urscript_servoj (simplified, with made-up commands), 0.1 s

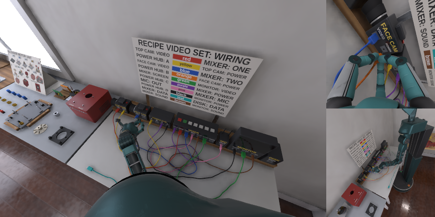R joints -11 3 111 -4 -63 91, 568 -15 77, 69 -57 -45, -38 -81 45, 2, tips 0 -13 151, 1 1 147, -11 7 151. Torso joints 693. Base. Head -18 50. Camera 104 -23 734, 61 -20 -76, -30 -95 0
servoj([-0.1942, 0.0556, 1.9322, -0.0726, -1.1020, 1.5892])
rq_move(252)
set_thumb([0.000, -0.013, 0.151])
set_index([0.001, 0.001, 0.147])
set_middle([-0.011, 0.007, 0.151])
set_torso([0.693])
set_base([0.000, 0.000, 0.0000])
set_head([-0.3085, 0.8693])

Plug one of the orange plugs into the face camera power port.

servoj([-0.1883, 0.0596, 1.9268, -0.0675, -1.1004, 1.5833])
rq_move(255)
set_thumb([-0.001, 0.003, 0.142])
set_index([-0.003, -0.001, 0.145])
set_middle([0.005, -0.009, 0.137])
set_base([0.000, 0.000, 0.0001])
